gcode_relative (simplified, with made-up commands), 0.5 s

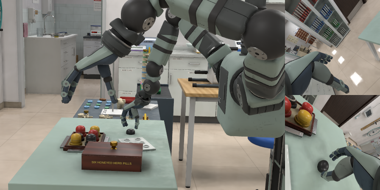R 431 -419 37, -1 0 -100, 80 -61 -1, 46, tips 12 10 105, 20 68 105, 5 68 106, -9 34 56. L 467 377 309, 0 0 -100, -100 0 0, 81, tips 13 10 103, 18 -89 104, 3 -89 105, -11 -90 102. Base. Camera 329 1215 482, 3 -98 -19, -100 -4 3

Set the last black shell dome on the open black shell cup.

T1 G91 G1 X1.1 Y-0.6 Z-20.5 A0.0 B0.0 C0.0 S30.1
T1 M100 (thumb) 0.2 6.3 0.0
T1 M100 (index) 0.0 -8.4 0.1
T1 M100 (middle) -0.1 -9.5 0.0
T2 G91 G1 X0.0 Y-0.2 Z0.1
